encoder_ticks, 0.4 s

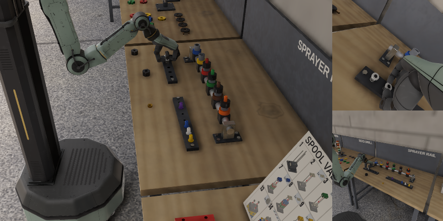R joints -14 2 122 -3 -87 5, 548 124 820, 0 0 -100, 99 14 0, 6, tips 23 37 128, 24 72 130, 8 52 83, -13 49 74. Torso joints 580. Base. Camera 502 -1509 1685, 2 82 -58, 100 -3 -1
1889,2076,3432,2010,1056,2103,6,23,37,128,24,72,130,8,52,83,-13,49,74,580,0,0,2048

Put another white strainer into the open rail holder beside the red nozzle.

1890,2094,3455,2010,1014,2099,0,23,42,127,25,66,128,8,52,78,-13,50,70,580,0,0,2048
